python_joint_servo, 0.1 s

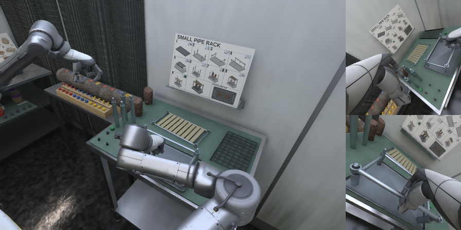R joints 88 44 -77 127 56 -93 103, 583 -22 101, 0 -2 -100, 100 -3 0, 2, tips 17 35 122, 19 59 124, 7 48 68, -11 46 60. L joints 74 78 -29 107 96 -89 21, 608 333 336, 0 0 -100, -88 48 0, 21, tips 16 -25 122, 17 -77 124, 6 -47 80, -11 -44 72. Torso joints 660. Base. Camera 137 -364 745, 69 40 -60, 52 -85 4
right.servo_j([1.528, 0.769, -1.349, 2.221, 0.976, -1.621, 1.793])
right.gripper.move(0.002)
right.move_thumb(0.017, 0.035, 0.122)
right.move_index(0.019, 0.059, 0.124)
right.move_middle(0.007, 0.048, 0.068)
right.move_ring(-0.011, 0.046, 0.060)
left.servo_j([1.298, 1.364, -0.511, 1.870, 1.683, -1.561, 0.375])
left.gripper.move(0.021)
left.move_thumb(0.016, -0.025, 0.122)
left.move_index(0.017, -0.077, 0.124)
left.move_middle(0.006, -0.047, 0.080)
left.move_ring(-0.011, -0.044, 0.072)
torso.move(0.660)
base.move(0.000, 0.000, 0.000)

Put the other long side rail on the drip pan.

right.servo_j([1.506, 0.761, -1.365, 2.219, 0.942, -1.616, 1.800])
right.gripper.move(0.000)
right.move_thumb(0.017, 0.047, 0.118)
right.move_index(0.021, 0.048, 0.118)
left.gripper.move(0.020)
left.move_thumb(0.016, -0.025, 0.123)
left.move_middle(0.006, -0.047, 0.079)
